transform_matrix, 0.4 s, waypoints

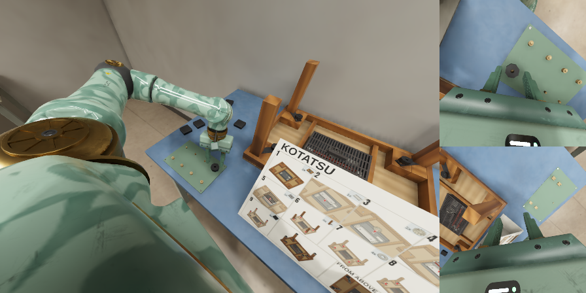R 551 -392 356, 20 -4 -98, -49 -87 -6, 45. L 378 313 63, -22 -13 -97, -50 87 -1, 45. Base. Head 48 50. Camera 173 57 545, 43 48 -77, 74 -67 0
right matrix: 0.848 -0.489 0.204 0.551 -0.491 -0.870 -0.044 -0.392 0.199 -0.063 -0.978 0.356; gripper: 0.045
left matrix: -0.839 -0.499 -0.220 0.378 -0.480 0.867 -0.133 0.313 0.257 -0.006 -0.966 0.063; gripper: 0.045
base: 0.000 0.000 0.000
head: 0.836 0.871

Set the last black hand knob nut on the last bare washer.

left matrix: -0.836 -0.506 -0.213 0.378 -0.489 0.862 -0.129 0.315 0.249 -0.004 -0.969 0.025
